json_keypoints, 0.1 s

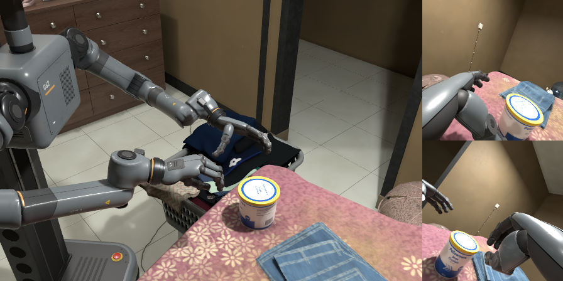R 587 -229 187, 58 18 -79, 78 15 61, 13, tips 17 35 121, 25 62 123, 6 66 123, -14 68 121. L 663 -29 139, 19 -81 -55, -98 -16 -11, 96, tips 17 33 110, 31 -125 110, 6 -127 112, -20 -126 108. Camera 668 -1021 859, -8 82 -56, 100 9 -1
{"right": {"points": [517.3, -250.7, 282.2, 574.4, -231.1, 177.3, 599.9, -226.2, 197.1], "thumb": [17.3, 34.8, 121.1], "index": [24.9, 62.3, 123.1], "middle": [5.6, 65.7, 123.5], "ring": [-14.5, 68.2, 121.2]}, "left": {"points": [640.5, 68.5, 205.0, 606.3, -38.1, 132.7, 720.2, -19.9, 145.1], "thumb": [17.0, 32.9, 109.6], "index": [31.3, -125.4, 110.2], "middle": [5.6, -126.6, 111.6], "ring": [-20.0, -126.4, 108.0]}}

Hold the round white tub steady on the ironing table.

{"right": {"points": [518.9, -239.2, 263.2, 585.7, -215.6, 163.7, 616.2, -208.1, 196.3], "thumb": [16.3, 25.9, 123.2], "index": [25.2, 67.7, 124.3], "middle": [5.6, 68.3, 124.3], "ring": [-14.7, 68.4, 121.2]}, "left": {"points": [649.5, 57.7, 162.0, 619.1, -58.7, 104.7, 732.3, -36.7, 117.3], "thumb": [17.1, 33.0, 109.5], "index": [31.6, -124.9, 110.8], "middle": [5.6, -126.1, 111.6], "ring": [-20.3, -126.6, 107.8]}}
